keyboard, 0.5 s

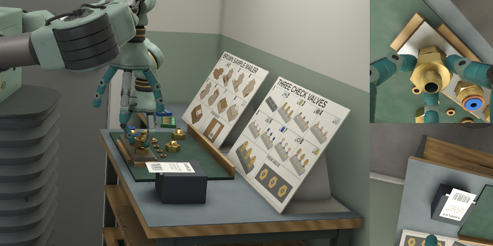R -103 316 1316, 0 100 0, 0 0 100, 142, tips 0 -82 147, 71 41 147, -71 41 147. L -86 501 1704, 0 100 0, -100 0 3, 36, tips 0 26 146, 22 -13 146, -22 -13 146. Base. Camera 572, 2 25 97, 100 -7 0

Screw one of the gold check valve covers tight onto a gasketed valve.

L> q18 z9 thumb 0 17 5 index 20 -13 8 middle -21 -11 8
